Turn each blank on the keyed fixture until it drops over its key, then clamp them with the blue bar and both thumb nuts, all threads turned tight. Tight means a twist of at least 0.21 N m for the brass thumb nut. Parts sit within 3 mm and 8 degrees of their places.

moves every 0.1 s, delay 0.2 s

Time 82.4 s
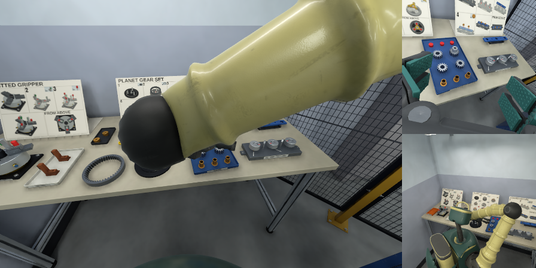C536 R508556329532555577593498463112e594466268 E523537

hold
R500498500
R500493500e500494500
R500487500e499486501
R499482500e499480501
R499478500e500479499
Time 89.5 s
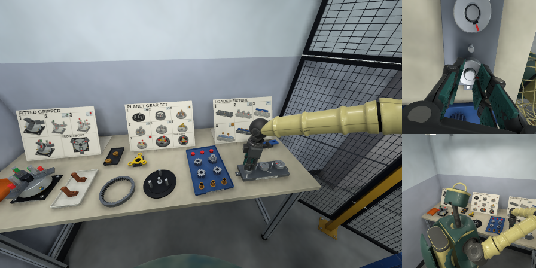C536 R565643379500600500488500401025e636527301 E523537

R499488500
R501479500
R506477501500494500500
R512481502500487500500
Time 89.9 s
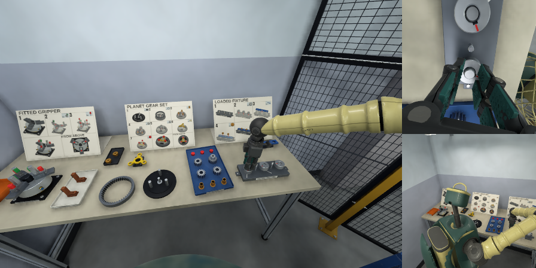C536 R565640379500600500489500401025e637525299 E523537

R523488503500477500500
R532494504500467500500
R536500505500463500500
R535504505500464500500
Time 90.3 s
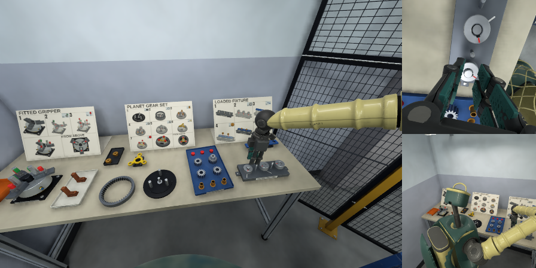C536 R571633380500600500509500400025e641525295 E523537

R526510503500473500500
R517515502500483500500
R507517501500492499500
R501515500e502510503
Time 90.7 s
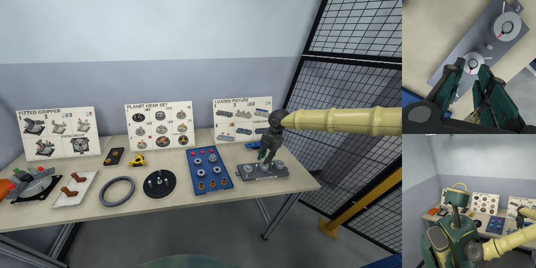C536 R586635382500600500559500419025e650534290 E523537

R499513500e502510503
R500512500500496500500e501507503
R500506500500478500500
R499504499500459500500
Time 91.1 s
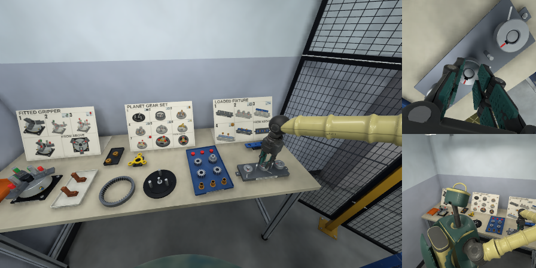C536 R587642382500600500563500422025e651537291 E523537

R500504500500451501500
R500504500500448501500
R500504500500448501500
R500504500500449501500
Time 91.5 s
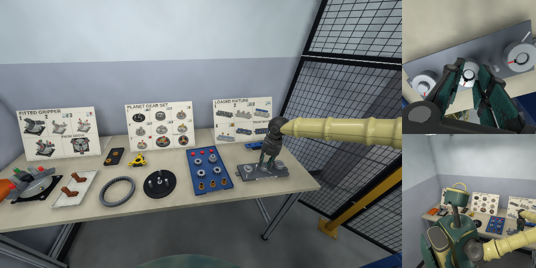C536 R587642382501600500593499463025e652540291 E523537

R500504500500449500500
R500504500500449500500e505514499
R500504500500448501500
R500504500500449501500
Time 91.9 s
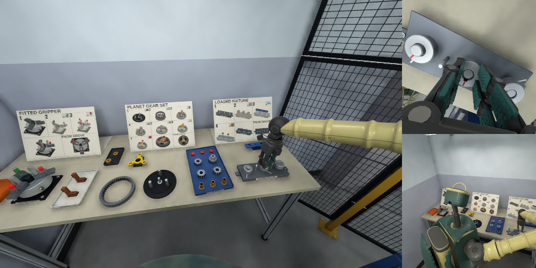C536 R587642382501600500592499539025e654544290 E523537

R500504500500448501500
R500504500500452501500
R499501500500471500500
R499499499500490500500
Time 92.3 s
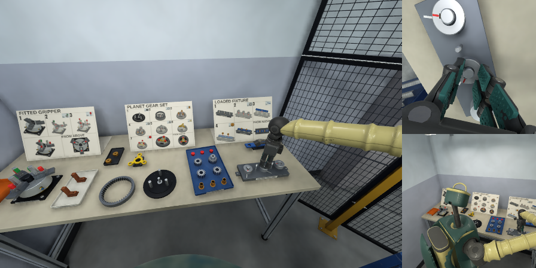C536 R587643382500600500528500596025e656550289 E523537

hold
hold
R500489500
R501478500500499500500
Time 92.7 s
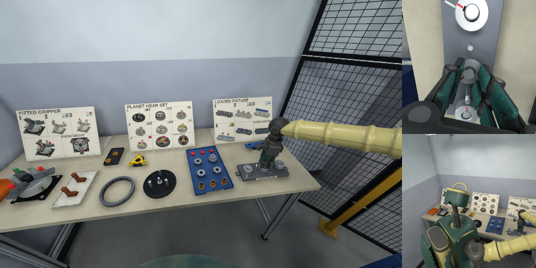C536 R587643382500600500511500599025e656550289 E523537

R505475501500494500500
R511481502500488500500
R523488503500477500500
R533494504500467500500
